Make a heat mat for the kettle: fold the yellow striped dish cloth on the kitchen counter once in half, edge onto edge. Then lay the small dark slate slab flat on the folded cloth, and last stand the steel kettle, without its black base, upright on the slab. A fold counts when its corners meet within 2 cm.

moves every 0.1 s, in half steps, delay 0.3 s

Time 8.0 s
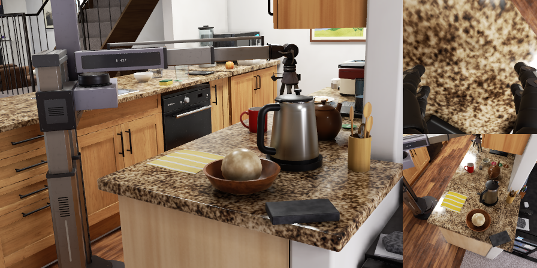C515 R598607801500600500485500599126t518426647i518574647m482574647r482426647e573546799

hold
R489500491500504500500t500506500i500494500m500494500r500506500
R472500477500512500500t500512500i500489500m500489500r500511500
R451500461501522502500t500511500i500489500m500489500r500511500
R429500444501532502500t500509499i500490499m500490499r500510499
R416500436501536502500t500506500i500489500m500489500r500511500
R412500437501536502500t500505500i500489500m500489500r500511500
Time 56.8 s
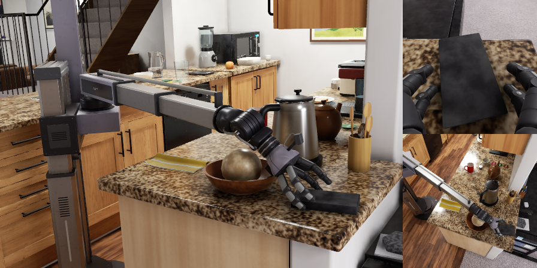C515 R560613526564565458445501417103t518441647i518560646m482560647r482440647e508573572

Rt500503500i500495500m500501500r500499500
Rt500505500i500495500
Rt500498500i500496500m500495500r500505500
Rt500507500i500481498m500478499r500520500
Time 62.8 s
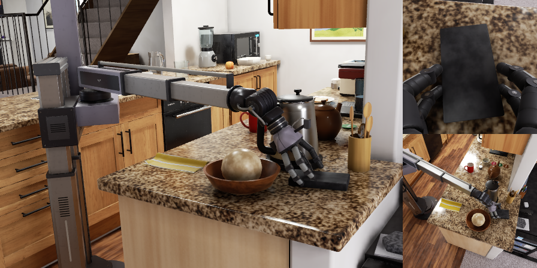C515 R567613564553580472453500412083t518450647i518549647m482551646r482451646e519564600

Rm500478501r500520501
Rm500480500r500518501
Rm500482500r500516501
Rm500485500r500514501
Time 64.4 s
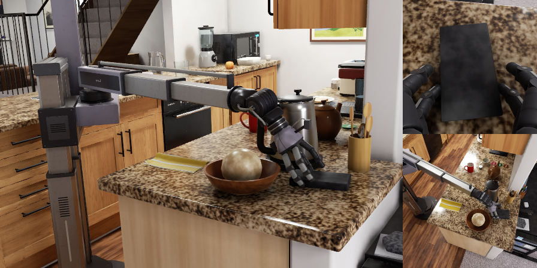C515 R567613564552580472453500412107t518439647i518561647m482552648r482447648e519564600

Rr500494500
hold
R502500499500498500500r500498500
R511500497500494500500
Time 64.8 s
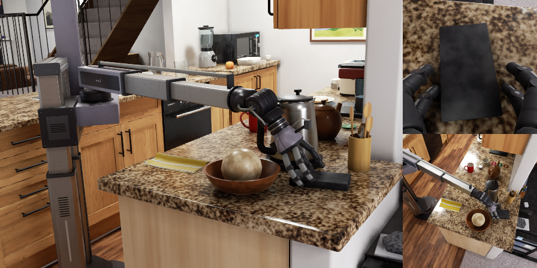C515 R567613564552580472453500412107t518439647i518561647m482559647r482442647e519564600

R520500492500488500500
R532500488500482500500
R537500485500480500500
R536498487500480500500
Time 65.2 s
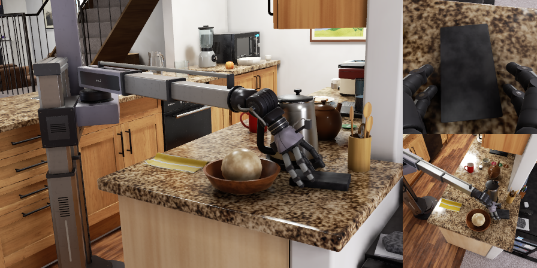C515 R568613563553580473454500411107t518439647i518561647m482561647r482438647e520564599

R528498489500484500500
R515498493
R506500498
hold
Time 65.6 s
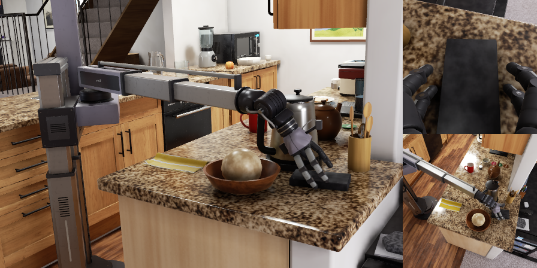C515 R575613561556580480467500406107t518439647i518561647m482561647r482438647e525564593

hold
Rt500503500i500498500m500497500r500502500
Rt500509500i500493500m500492500r500508500
Rt500512500i500489500m500488500r500511500
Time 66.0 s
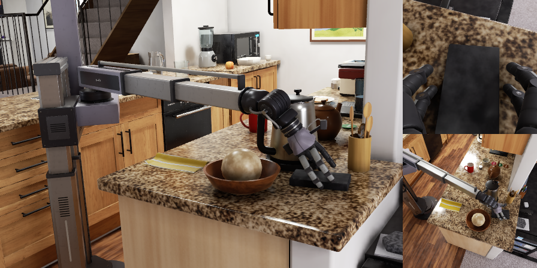C515 R577613560557580482470500405107t518439647i518561647m482561647r482438647e527564591

Ri500489500m500488500r500512500
Rt500505500i500489500m500488500r500512500
Rt500504500i500489500m500501500r500499500
Rt500505500i500489500r500499500
Rt500506500i500495500
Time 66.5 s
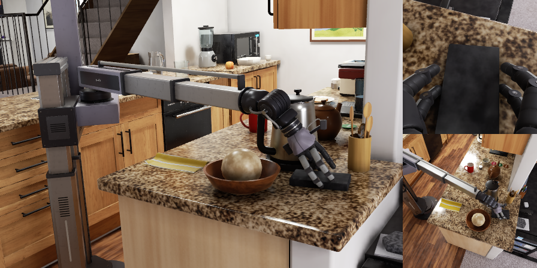C515 R577613560557580482470500405086t518450647i518552647m482552646r482448647e526564591

Rt500507500i500495500
Rt500507500i500496500
Rt500504500
Rt500500499i500499500m500499500r500501500
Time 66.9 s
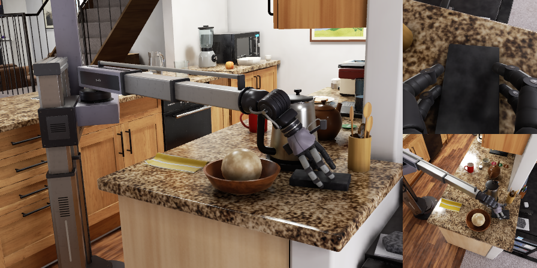C515 R577613560557580482470500405068t518456647i518540647m482553646r482448647e526564591

Rt500506499i500489498m500487500r500513500
Rt500517497i500473493m500469498r500530498
Rt500528492i500461485m500454491r500545491
Rt500524492i500467485m500451489r500548489
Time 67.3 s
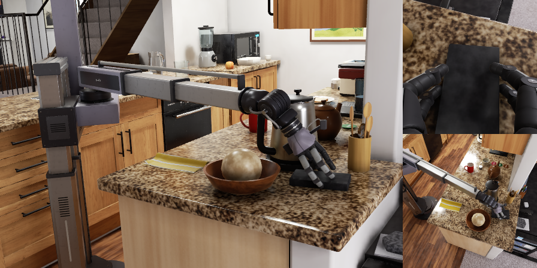C515 R577613560557580482470500405059t518461646i518536647m482553646r482448647e526564591

Rt500485504i500524506m500484500r500515500
Ri500534512m500482500r500517500
Rt500480505i500532509m500479499r500520499
Rm500475499r500523499
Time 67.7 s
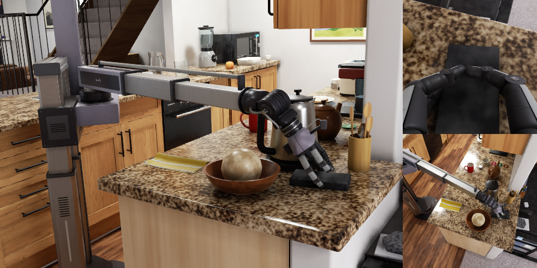C515 R577613560557580482470500405000t518488640i518500635m482550646r482450647e526564591

Rm500472498r500526498
Rm500470497r500528497
Rm500467496r500531496
Rm500465496r500533496
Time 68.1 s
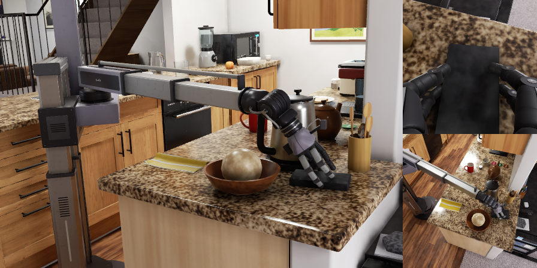C515 R577613560557580482470500405055t518464647i518535646m482551647r482450647e526564591

Rm500462495r500536495
Rm500460494r500538494
Rm500457492r500541492
Rm500455491r500543491
Rm500453490r500545490
Rm500450489r500547489
Rm500448487r500549488
Rr500550487
Rr500551487
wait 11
R500492500e498492499
R500476500e498478499
R500462500e498464499
R496458501e498464499
R496472501e498474499
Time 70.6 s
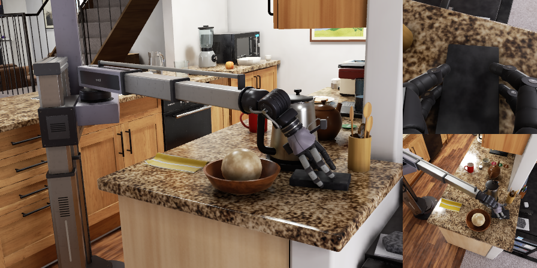C515 R577612560557580482470500405056t518464647i518536646m482550647r482450647e526563591

hold
hold
hold
hold
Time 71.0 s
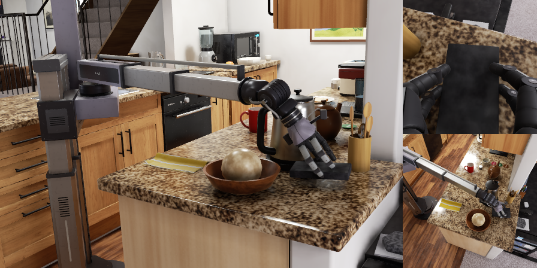C515 R577606560557580482470500405056t518464647i518536646m482550647r482450647e526556591

hold
hold
hold
hold
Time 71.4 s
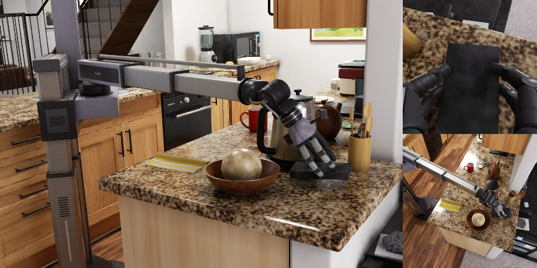C515 R577606560557580482470500405056t518464647i518536646m482550647r482450647e526556591

hold
hold
hold
hold
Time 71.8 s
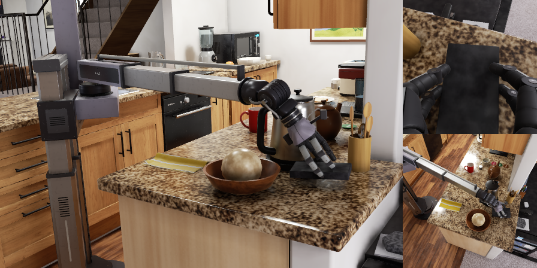C515 R577606560557580482470500405056t518464647i518536646m482550647r482450647e526556591

hold
hold
hold
hold
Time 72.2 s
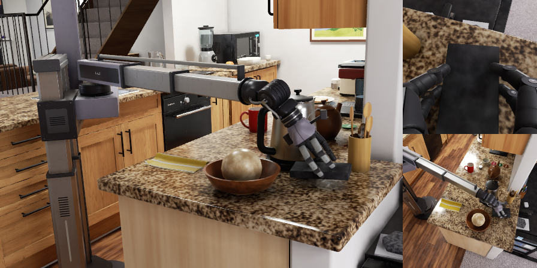C515 R577606560557580482470500405056t518464647i518536646m482550647r482450647e526556591

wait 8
R499492502
R499480502e499482498
R499464502e499468498
R498452501e498458499
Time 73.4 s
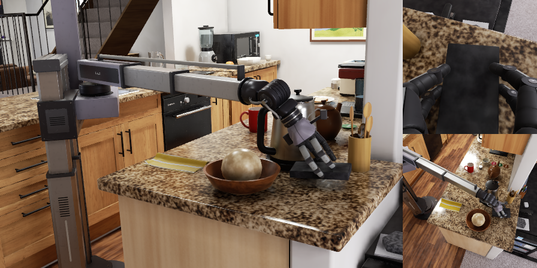C515 R577606560557580482470500405056t518464647i518536646m482550647r482450647e526556591

R498442501e494454500
R498440501e492454500
R498442501e494454502
R499444502e498454499
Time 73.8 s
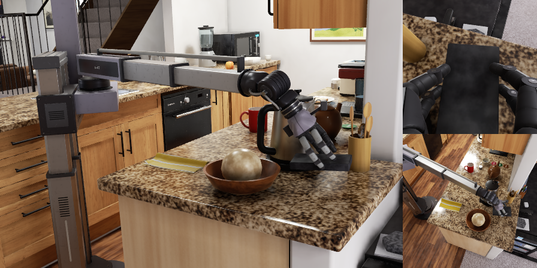C515 R577598560557580482470500405056t518464647i518536646m482550647r482450647e526550591

R499446502e498456501
R499444502e498454501
R498446501e499454498
R498452501e501456498
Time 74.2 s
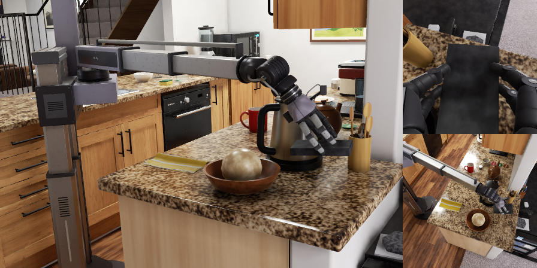C515 R577588560558579482470500405056t518464647i518536646m482550647r482450647e526540591

R496462501e505458496
R497478503e504476499
hold
hold
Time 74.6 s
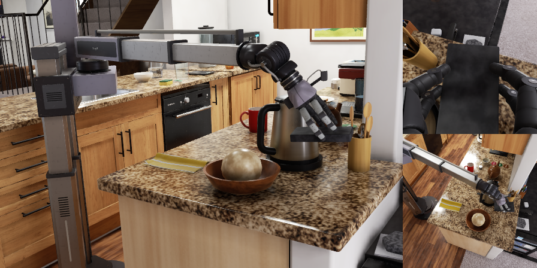C515 R577578560558580482470500405056t518464647i518536646m482550647r482450647e526530591

hold
hold
hold
R498498501
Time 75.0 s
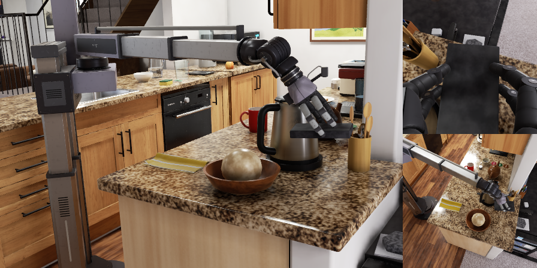C515 R577577560557580482470500405056t518464647i518536646m482550647r482450647e526527591

hold
hold
hold
hold
hold
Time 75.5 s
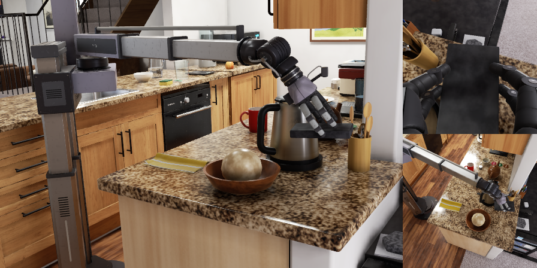C515 R577577560557580482470500405056t518464647i518536646m482550647r482450647e526527591

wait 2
R496498501
R487498504
R471498507500502500500
R450498509500506500500
R432498510500508500500
R412498514500508500500
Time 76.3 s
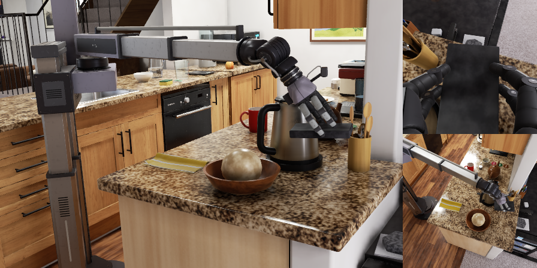C515 R576577560557580482470500405056t518464647i518536646m482550647r482450647e525527591

R401498517500508500500
R396500521500510500500
R396500521501510502500
R397500525501508502500
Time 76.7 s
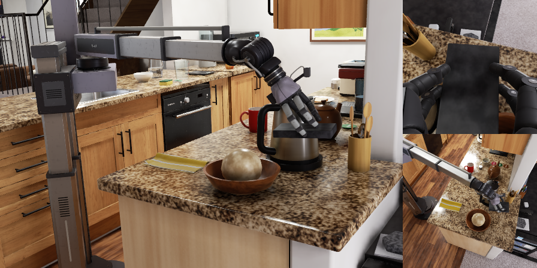C515 R563576562556580479466500406056t518464647i518536646m482550647r482450647e513527595

R400498528501506502500
R402500534500506500500
R403500540500506500500
R408500547
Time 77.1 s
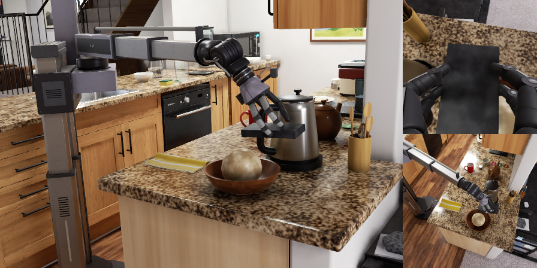C515 R542576566555580476460500409056t518464647i518536646m482550647r482450647e494527602

R409500552501502502500
R416500561
R419500564
R421500570
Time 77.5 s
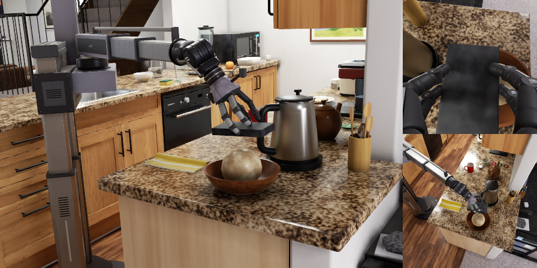C515 R521576574554580473456500410056t518464647i518536646m482550647r482450647e475527612

R422500574
R424500573500502500500
R425500571
R424502573
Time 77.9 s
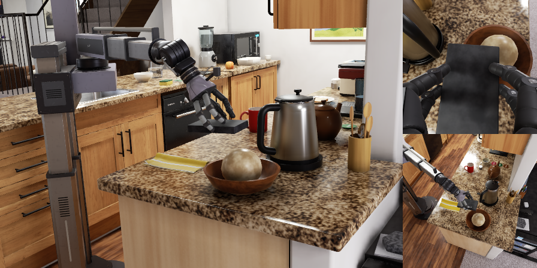C515 R504576587554580473456500410056t518464647i518536646m482550647r482450647e458527626

R427502570
R430502565502502501500
R439500554
R450500542
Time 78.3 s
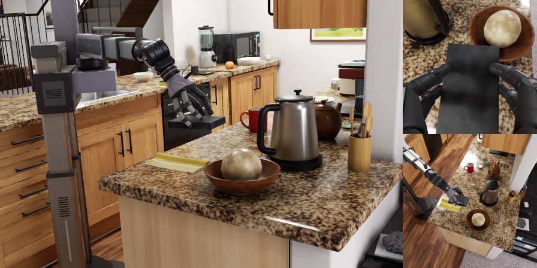C515 R488576602554580473455500411056t518464647i518536646m482550647r482450647e443527641

R459500531
R471500521
R479500515500502500500
R490500509
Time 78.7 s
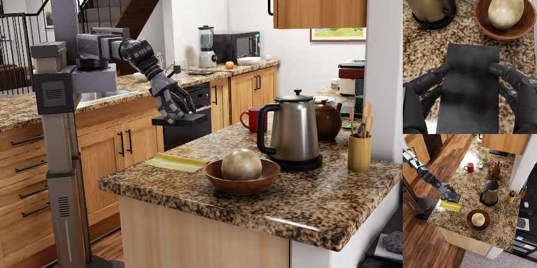C515 R475576614553580473454500411056t518464647i518536646m482550647r482450647e431527654

hold
hold
R498502501
hold
